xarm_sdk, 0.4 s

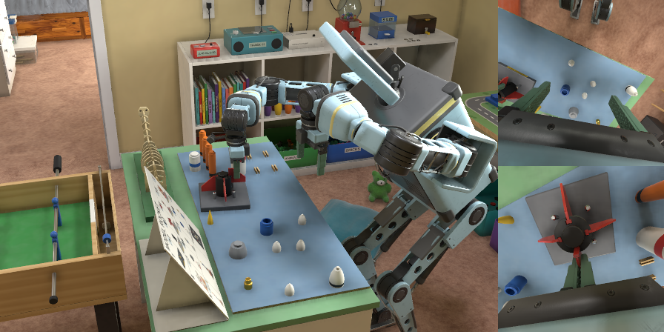R 574 -239 102, -1 0 -100, -33 -94 0, 3. L 455 45 261, 0 0 -100, 0 100 0, 110. Base. Camera 1272 1357 1096, -37 -79 -48, -91 42 0
right.set_servo_cartesian([574.1, -238.6, 101.8, -179.9, 0.6, -19.3])
right.set_gripper_position(22)
left.set_servo_cartesian([455.5, 45.0, 260.9, -180.0, 0.0, 180.0])
left.set_gripper_position(850)
base.move(0.0, 0.0, 0.0)

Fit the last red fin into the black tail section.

right.set_servo_cartesian([573.6, -238.8, 73.3, -180.0, 0.0, -18.6])
right.set_gripper_position(0)
left.set_servo_cartesian([455.4, 45.1, 261.0, -180.0, 0.0, 180.0])
base.move(-0.1, 0.0, 0.0)
